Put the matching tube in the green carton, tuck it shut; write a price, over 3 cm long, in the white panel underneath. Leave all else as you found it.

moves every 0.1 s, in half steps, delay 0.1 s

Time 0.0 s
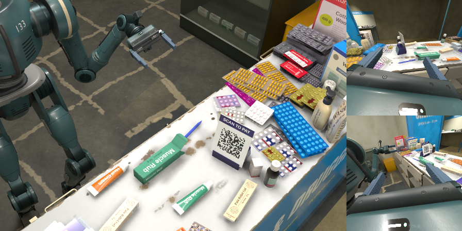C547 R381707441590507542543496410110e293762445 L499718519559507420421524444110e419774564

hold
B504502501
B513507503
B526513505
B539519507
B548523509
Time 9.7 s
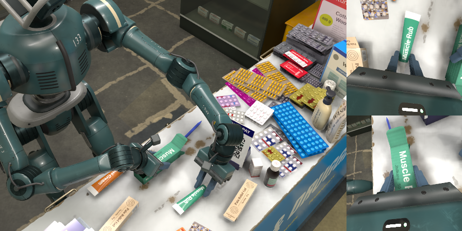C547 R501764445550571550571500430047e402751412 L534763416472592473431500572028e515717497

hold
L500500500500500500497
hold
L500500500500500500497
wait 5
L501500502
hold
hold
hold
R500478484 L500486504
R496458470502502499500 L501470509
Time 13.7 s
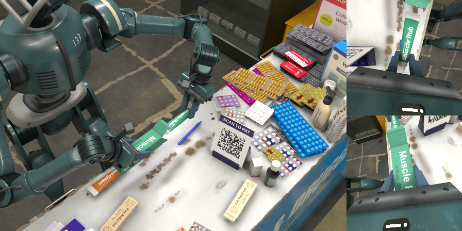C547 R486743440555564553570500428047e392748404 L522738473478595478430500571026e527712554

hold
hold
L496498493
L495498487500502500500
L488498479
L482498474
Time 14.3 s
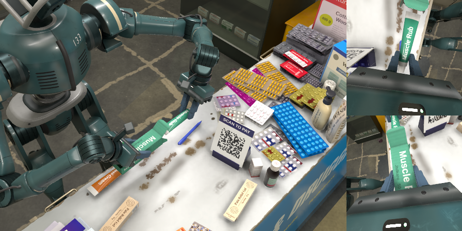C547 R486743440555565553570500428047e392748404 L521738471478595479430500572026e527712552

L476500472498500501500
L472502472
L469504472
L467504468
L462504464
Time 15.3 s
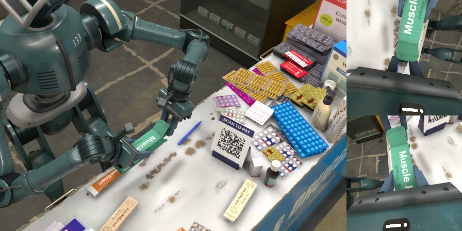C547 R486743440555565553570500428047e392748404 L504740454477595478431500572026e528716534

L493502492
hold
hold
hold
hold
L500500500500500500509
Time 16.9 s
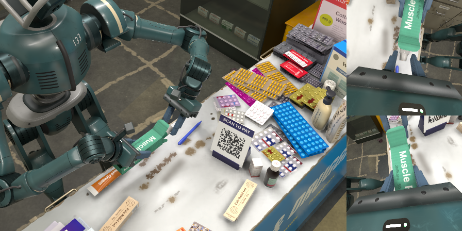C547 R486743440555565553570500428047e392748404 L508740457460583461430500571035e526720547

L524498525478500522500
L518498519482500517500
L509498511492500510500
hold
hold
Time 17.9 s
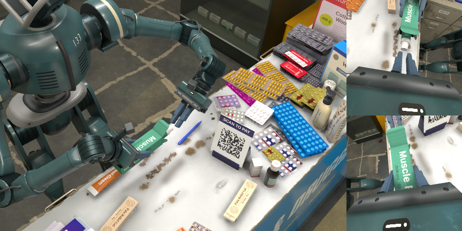C547 R486743440555565553570500428047e392748404 L512740462449570450430500572007e523721559

hold
L493500492498500501500
L480502482498500504500
L469504472496500505500
L463504466496500505500
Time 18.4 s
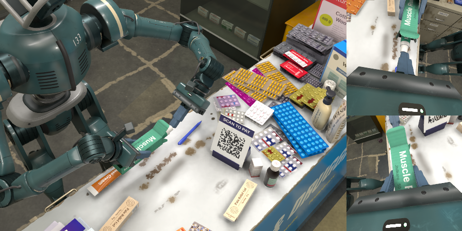C547 R486743440555565553570500428047e392748404 L509740459448569450430500572000e523722558

L461504463
L462504464498500501500
L467504468
L474502476
L490500492502500496512
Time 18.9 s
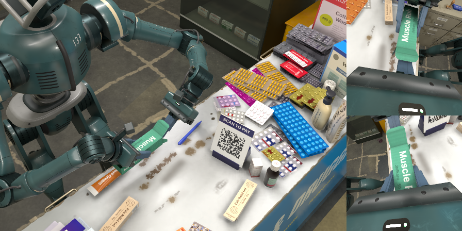C547 R486743440555565553570500428047e392748404 L500741450447567448430500572000e523726550

L511498510507500491500
L526498524512500488524
L531498528513500487500
L522498522510500489540
L511498510506500494540
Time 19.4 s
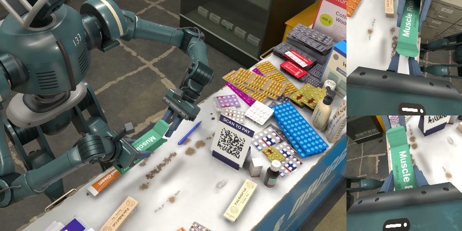C547 R486743440555564553570500428047e392748404 L504741454453575454430500572029e525723550

L502500503501500497533
L500500500
hold
hold
hold
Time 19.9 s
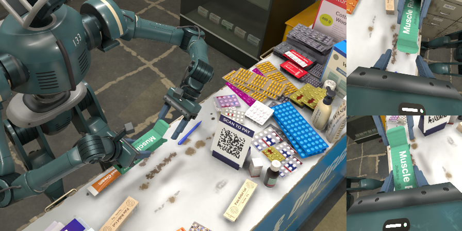C547 R486743440555565553570500428047e392748404 L505741455454577455430500571066e525722550

hold
L493500492
L482502481
L478502478500500500460
L487502489500500500460
L496502498500500500460
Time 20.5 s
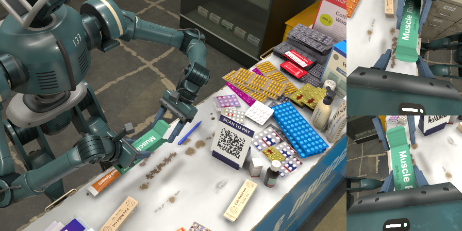C547 R486743440555564553570500428047e392748404 L502741452454576455430500572062e525723547

L501500502500500500460
L500500500500500500490
L500500500500500500490
L500500500500500500475
hold
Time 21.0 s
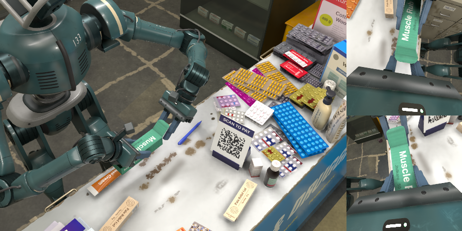C547 R486743440555565553570500428047e392748404 L501741452454577455430500572028e525723547

hold
hold
L499500498
L495500496
L493502492
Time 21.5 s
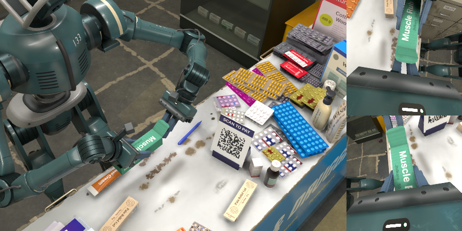C547 R486743440555565553570500428047e392748404 L501741451454577455430500572013e525723547

L491502493
L494500494
hold
L510498508
L527496526
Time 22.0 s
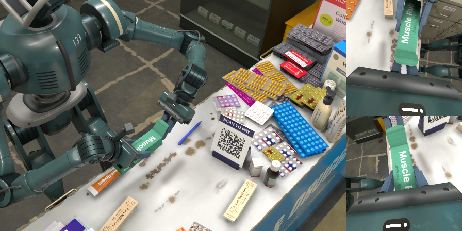C547 R486743440555564553570500428047e392748404 L500741450454577455430500572013e525724545

L530498531
L517500518
L505500504
hold
hold
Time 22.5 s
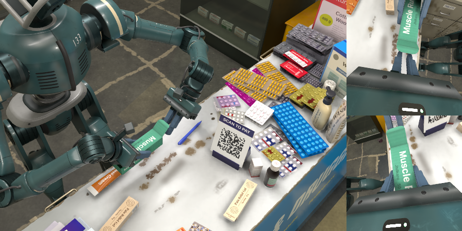C547 R486743440555564553570500428047e392748404 L505741455454577455430500572013e525722550

R498498501507500503500 L507496508500500500508
R498496501512502509500e510504506 L515494514501500502517
R498494504519502517500 L516492516501502502500e503486512
R497492507524502521500 L513490511500504500514
R496490505527502521500 L511490507498504501500
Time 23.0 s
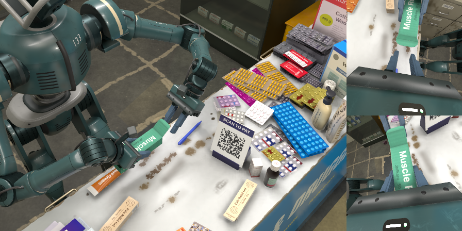C547 R486743441550563560568514428047e394749405 L508739458453576455431500572035e525721552

R495490503528504523500 L510490506498504501509
R494490506528504523500 L509490504498506501500
R494490506528502520500 L507488500499506503509
R496490505528502520500 L506490499499508503500
R496490505528504523500 L506492499498508501509
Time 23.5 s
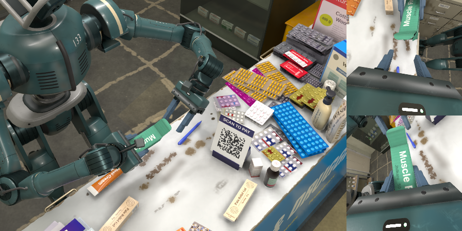C547 R484740442540555574561545434047e397748406 L510736459450575457434500575056e525720552

R496490505528504523500 L505492497498508501500
R496490505527502521500 L502492496499506503509
R498490504527502521500 L501492495499508503500
R498488504527502521500e510506513 L501492495498508501509
R495488503527504521500 L500494493498508501500
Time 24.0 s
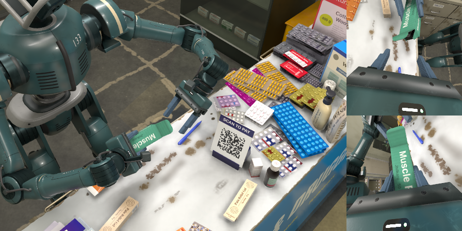C547 R483737443532543585546571447047e399748407 L511734457446574460440500580078e526720548

R496488505527504521500 L500494493499508503500
R497488502528502523500 L499494491499508503500
R498488501528502523500 L497494490498508501500
R498488504527504521500 L494494490498506501500
R498488504528504520500 L494494490498506501500
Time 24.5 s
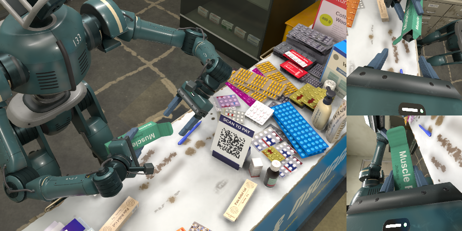C547 R482734444527526593528590466047e401750410 L510732455442572463446500584083e526720544

R497488502528502520500 L492494491498506501500
R498488501528502523500 L491494489499506503500
R498488501528504523500 L489492490
R498488501527504521500 L487492489498502501500
R498490501522502517500 L481494488498502501500
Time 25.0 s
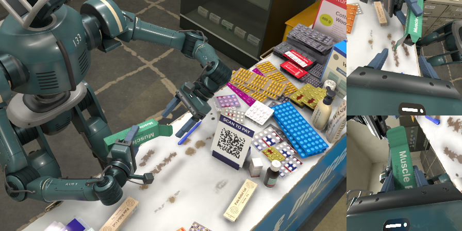C547 R482731445527507596508599491047e400753412 L508731453439571465450500587083e527720539

R498492501516500511500 L478496487
R500498500509500507500 L486498492
hold
hold
hold
R500498500
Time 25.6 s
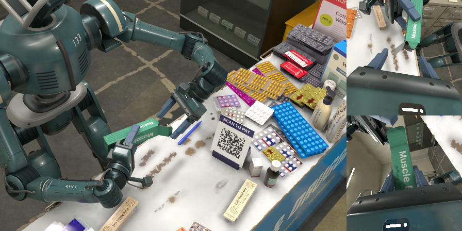C547 R482729445527500596500600500047e399754414 L505730450438571465451500587083e527720537

hold
hold
hold
L495504503500500500487
L491504508500500500473
L488502512
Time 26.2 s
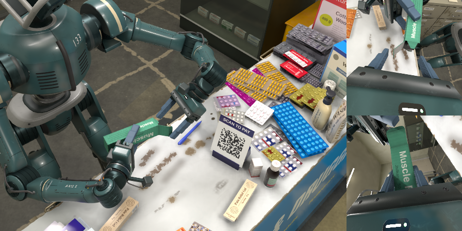C547 R482729445527500596500600500047e399754414 L504730451438571465451500587076e526720538

L488500512500500500470
L491500512
L491500512500502500475
L491500512500504500500
L490500511500508500485
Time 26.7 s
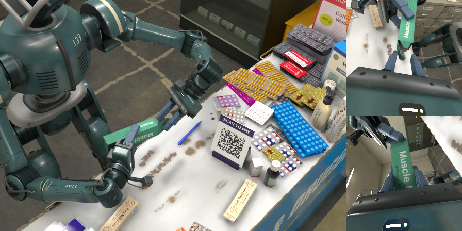C547 R482729445527500596500600500047e399754414 L501730454438571465451500587031e526721541

L493500509500508500500
L494500506500506500495
L496500505
L496502505500500500500
L500502500500494500500
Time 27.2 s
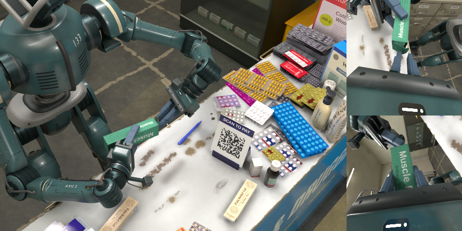C547 R482729445527500596500600500047e399754414 L500731456437571468455500590016e526721541

L501500495500488500500
L501498490500476500500
L501500490500468500500
L500500493500466500500
L500500493500470500500
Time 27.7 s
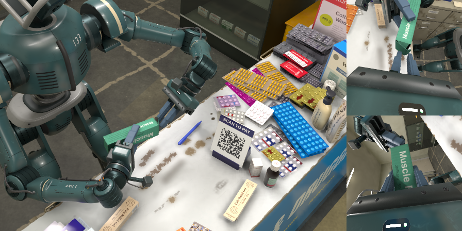C547 R482729445527500596500600500047e399754414 L500731454444571457439500579016e526721546

L500500493500480500500
L500500493500488500500
L499500494500490500500
L495500496500490500500
L493500500500490500500
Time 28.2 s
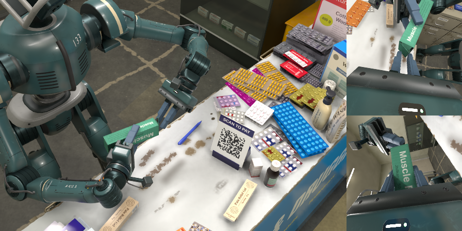C547 R482729445527500596500600500047e399754414 L500731453451571449427500569016e526720550

L494500501500492500500
L494500501500498500500
L494500501500508500500
L494500501500518500500
L497500502500524500500
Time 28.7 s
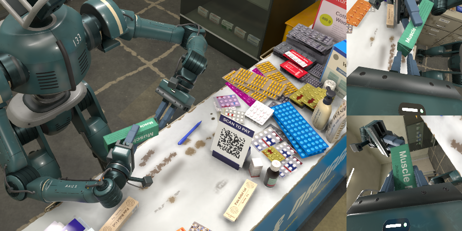C547 R482729445527500596500600500047e399754414 L499731453452571448427500568016e526720551

L495500503498522501500
L490500503498518501500
L488500503500510500500
L487500501
hold
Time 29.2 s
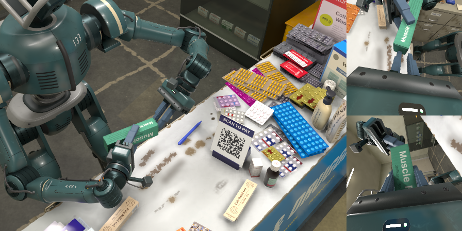C547 R481729445526500596500600500047e399754414 L497731454445571456437500578016e526721547

L496500500
L508500505501508502500
L521500511501512502500
L533500516498512501500
L532500518498510501500
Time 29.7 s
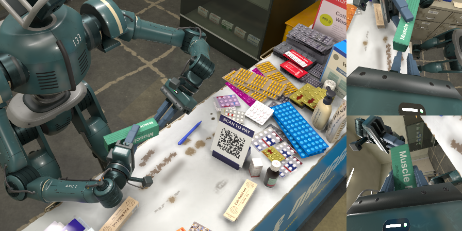C547 R482729445527500596500600500047e399754414 L500731456442570459443500582016e526721547

L519500512500506500500
L508500505
hold
L500500500
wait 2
R494490485503506501500e494504501 L524506513506492494500
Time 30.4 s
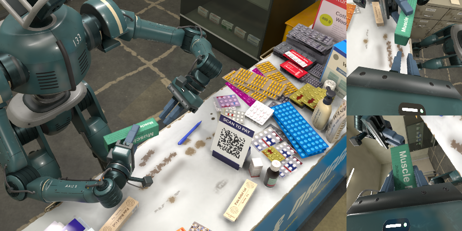C547 R482729445527500596500600500047e399754414 L503731458441570461445500584016e526720547

R485478467505510501500 L548514530510484489503
R475466447507514503500 L558520538512480486500
R471458431509518504500 L558524538514478485509
R468452423511520503500 L557528541514478485500
R467452424512518504500 L559532544514478485509
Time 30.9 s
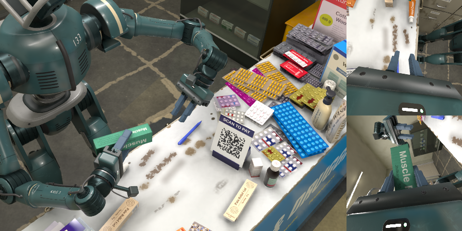C547 R476721432538495592498600506047e393754411 L516735466455580460432499574027e525717555

R467452424512518504500 L560534546514478485500
R468454426511518503500 L556532543514478485500
R473462439508516502500e477494486 L535520528510486489500
R482472457505512501500
R491486477504506502500
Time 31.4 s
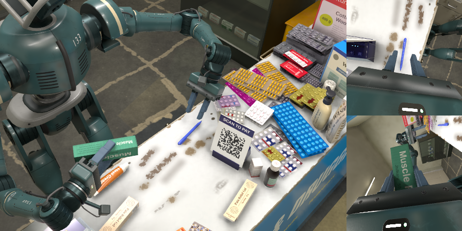C547 R469710414553489584496599516047e384752405 L528742476471588463421500561036e523714565

R498494492503502501500
hold
hold
hold
L502526508509498492495
L506554515520496483500
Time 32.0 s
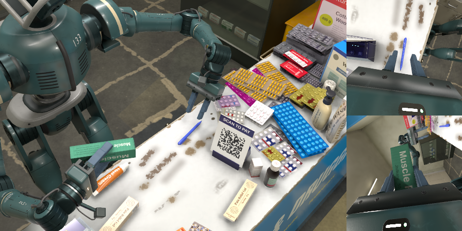C547 R468709412554488583496598517047e383752404 L528742476471588463421500561036e524714565

L508566516525496480494
L508562516525496480494
L506558515522498482496
L505552513517498485500
L503542510
